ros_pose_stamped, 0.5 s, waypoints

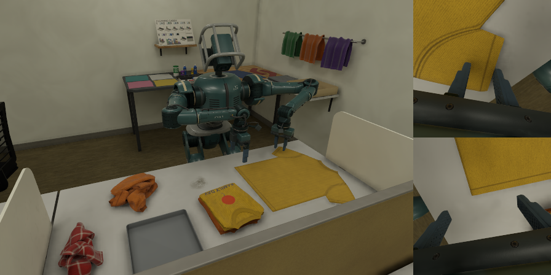R 399 -46 96, 0 -1 -100, 100 3 0, 110. L 319 252 30, -1 0 -100, -84 -54 1, 38. Base. Camera 1302 -537 706, -84 30 -46, 34 94 0
right_pose: {position: {x: 0.3993, y: -0.0461, z: 0.0957}, orientation: {x: 0.697, y: 0.717, z: -0.003, w: 0.005}}
right_gripper: {position: 0.1100}
left_pose: {position: {x: 0.3195, y: 0.2516, z: 0.0301}, orientation: {x: 0.878, y: -0.478, z: -0.005, w: 0.002}}
left_gripper: {position: 0.0377}
base: {forward: 0.0000, left: 0.0000, turn_left: 0.000}

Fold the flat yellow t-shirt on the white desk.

right_pose: {position: {x: 0.3994, y: -0.0428, z: 0.0496}, orientation: {x: 0.697, y: 0.717, z: -0.003, w: 0.004}}
right_gripper: {position: 0.0505}
base: {forward: 0.0000, left: -0.0002, turn_left: 0.000}
